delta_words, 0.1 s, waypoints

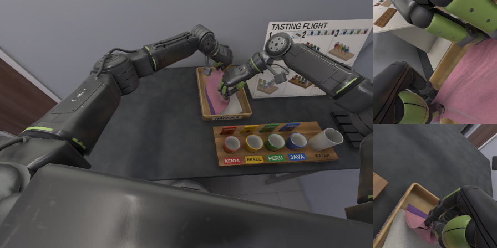R 171 448 388, 0 100 1, -100 0 -5, 0, tips 15 57 117, 24 55 125, 3 55 123, -13 52 122, -28 55 109. L 153 448 558, -2 89 45, -100 1 -5, 0, tips 16 -43 124, 23 -52 126, 5 -50 125, -13 -47 122, -28 -49 109. Base. Head 10 60. Camera 539, 0 87 50, 100 0 0

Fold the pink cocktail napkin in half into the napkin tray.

R right 30 down 20 cw 1t506517488i496483491m502494497r500501500l500500500 L right 25 down 20 away 5 cw 1t506461476i496525487m500512493l500499500 B500501500 E496499
